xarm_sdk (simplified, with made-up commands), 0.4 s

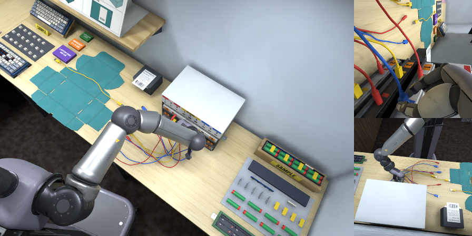R 543 -351 135, 56 -14 -82, 24 97 0, 3, tips 14 28 104, 14 50 106, 5 37 53, -8 36 47. Base. Camera 81 -431 1130, 44 12 -89, 36 -93 5
arm.set_servo_cartesian([542.5, -350.6, 135.0, -180.0, 35.2, 166.0])
arm.set_gripper_position(32)
arm.move_thumb(14.2, 28.0, 104.3)
arm.move_index(13.8, 49.8, 105.5)
arm.move_middle(5.3, 37.5, 52.8)
arm.move_ring(-8.3, 35.7, 46.8)
base.move(0.0, 0.0, 0.0)

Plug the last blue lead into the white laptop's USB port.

arm.set_servo_cartesian([548.0, -353.3, 136.0, -179.7, 47.5, 167.0])
arm.set_gripper_position(0)
arm.move_thumb(17.1, 57.4, 89.5)
arm.move_index(18.8, 21.3, 89.6)
arm.move_ring(-8.3, 35.8, 46.7)
base.move(0.1, 0.0, 0.0)
